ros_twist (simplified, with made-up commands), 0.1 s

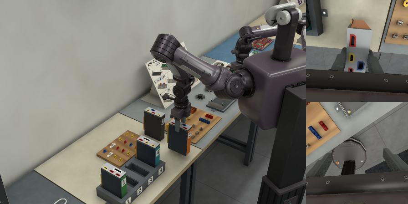R 476 -158 239, 0 0 -100, 0 -100 0, 110. L 313 300 175, -1 0 -100, 48 -88 0, 40. Base. Camera -930 1028 1221, 77 -36 -53, -42 -91 0

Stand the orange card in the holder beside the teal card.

right_twist: {linear: {x: -0.004, y: -0.001, z: 0.002}, angular: {x: 0.00, y: 0.00, z: 0.00}}
right_gripper: {position: 0.110}
left_twist: {linear: {x: 0.005, y: -0.007, z: 0.256}, angular: {x: 0.00, y: 0.00, z: 0.00}}
left_gripper: {position: 0.030}
cmd_vel: {linear: {x: 0.000, y: 0.000}, angular: {z: 0.00}}
